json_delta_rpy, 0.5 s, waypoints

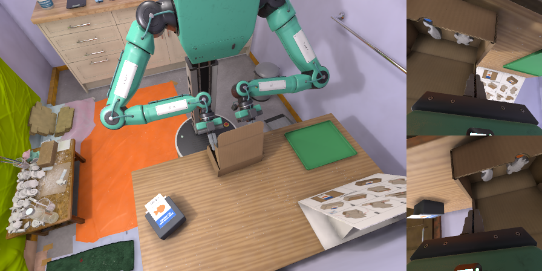R 476 -110 140, 80 -1 -61, 4 100 3, 2. L 470 89 140, 79 8 -60, -12 99 -2, 2. Base. Camera 874 -264 896, -52 14 -84, 30 95 -3

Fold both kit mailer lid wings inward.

{"right": {"position": {"x": -23.4, "y": -3.6, "z": -45.5}, "rotation": {"roll": -2.3, "pitch": -26.1, "yaw": 4.4}, "grip": 0.00}, "left": {"position": {"x": -23.5, "y": 1.9, "z": -42.5}, "rotation": {"roll": 4.3, "pitch": -25.6, "yaw": -5.2}, "grip": 0.00}, "base": {"forward": -0.1, "left": -0.1, "turn_left": 0.0}}
